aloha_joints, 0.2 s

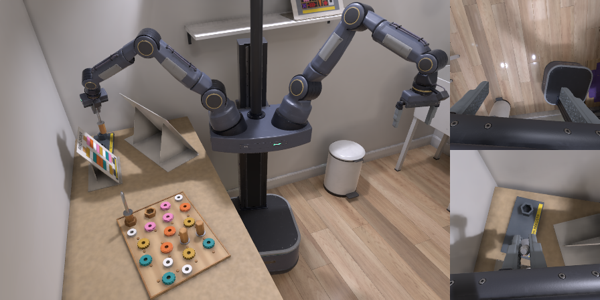R joints 91 25 -8 73 -24 48 -111, -87 -767 1042, -43 -24 -87, -49 87 0, 11. L joints 31 13 -2 83 -17 73 -29, 388 497 1120, 0 0 -100, 0 -100 0, 110. Torso joints 587. Base. Camera 1331 -228 1730, -82 4 -57, 8 100 -5
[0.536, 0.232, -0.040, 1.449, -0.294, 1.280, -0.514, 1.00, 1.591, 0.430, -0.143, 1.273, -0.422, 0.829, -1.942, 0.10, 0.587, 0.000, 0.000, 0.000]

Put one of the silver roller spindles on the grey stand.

[0.535, 0.232, -0.040, 1.450, -0.295, 1.278, -0.514, 1.00, 1.652, 0.567, -0.160, 1.105, -0.375, 0.875, -1.927, 0.00, 0.587, 0.000, 0.000, 0.000]
